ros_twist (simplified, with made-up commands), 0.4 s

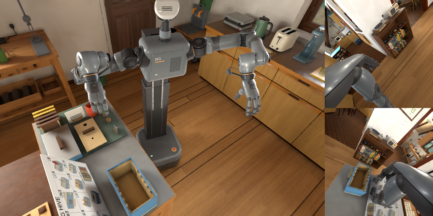R 435 -422 453, 0 0 -100, 100 0 0, 15, tips 17 25 123, 25 68 125, 6 44 75, -13 40 67. L 558 248 399, 0 0 -100, -100 0 0, 96, tips 17 13 122, 29 -106 123, 6 -107 125, -18 -107 121. Base. Camera 1061 -388 1088, -64 25 -73, 33 94 3

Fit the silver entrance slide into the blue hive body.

right_twist: {linear: {x: 0.001, y: 0.001, z: -0.001}, angular: {x: 0.00, y: 0.00, z: 0.00}}
right_gripper: {position: 0.015}
right_thumb: {thumb_x: 0.000, thumb_y: 0.000, thumb_z: 0.000}
right_index: {index_x: 0.000, index_y: 0.000, index_z: 0.000}
right_middle: {middle_x: 0.000, middle_y: 0.000, middle_z: 0.000}
right_ring: {ring_x: 0.000, ring_y: 0.000, ring_z: 0.000}
left_twist: {linear: {x: 0.000, y: 0.002, z: -0.001}, angular: {x: 0.00, y: 0.00, z: 0.00}}
left_gripper: {position: 0.096}
left_thumb: {thumb_x: 0.000, thumb_y: 0.000, thumb_z: 0.000}
left_index: {index_x: 0.000, index_y: 0.000, index_z: 0.000}
left_middle: {middle_x: 0.000, middle_y: 0.000, middle_z: 0.000}
left_ring: {ring_x: 0.000, ring_y: 0.000, ring_z: 0.000}
cmd_vel: {linear: {x: 0.000, y: 0.000}, angular: {z: -0.454}}
